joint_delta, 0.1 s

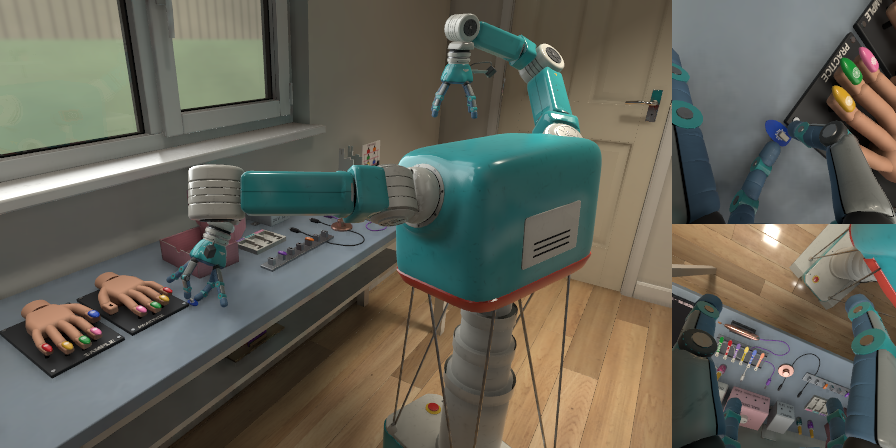R joints 126 68 -68 109 133 -106 -12, 329 -186 372, 0 0 -100, 0 100 0, 126, tips 0 -73 123, 72 0 123, 0 72 123, -72 0 123. L joints 61 90 -76 107 68 -94 -36, 370 577 19, -19 54 -82, -27 77 58, 15, tips 0 14 123, 96 0 109, 0 -14 123, -92 0 112. Torso joints 302. Base. Camera -557 834 560, 76 -53 -37, -57 -82 0

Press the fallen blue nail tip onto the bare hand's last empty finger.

L498503500500500503498501t500500499i500500500m500499500r496500496
